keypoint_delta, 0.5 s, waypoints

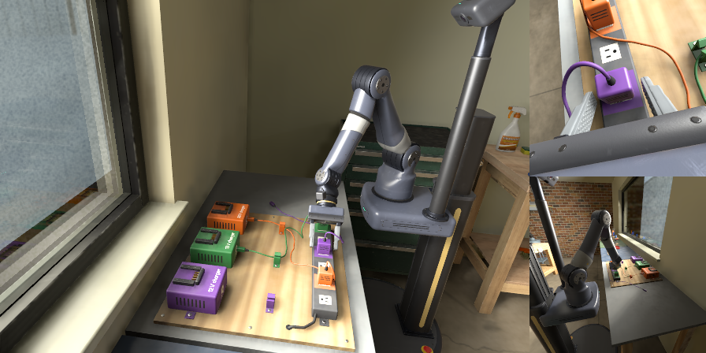R 213 628 882, -9 70 -70, -99 0 13, 64. Base. Camera 693, 2 41 91, 100 -4 0

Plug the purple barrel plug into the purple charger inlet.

R506393550500500500500500500 B500500500
